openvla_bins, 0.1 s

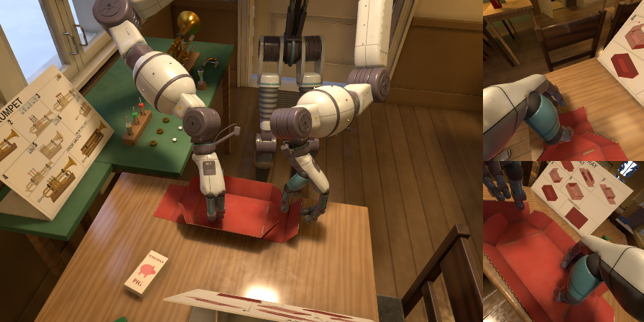R -77 132 1061, -2 72 69, 13 69 -72, 50, tips 21 23 153, 30 94 155, 6 93 154. L 157 140 990, -34 84 42, -93 -36 -5, 43, tips 21 -23 153, 30 -93 154, 6 -79 150. Camera 1591, 1 -72 -69

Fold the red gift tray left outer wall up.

128 128 128 128 128 128 115 128 128 128 128 128 128 128 128 128 134 133 132 135 127 141 97 128 128 128 128 128 128 128 126 129
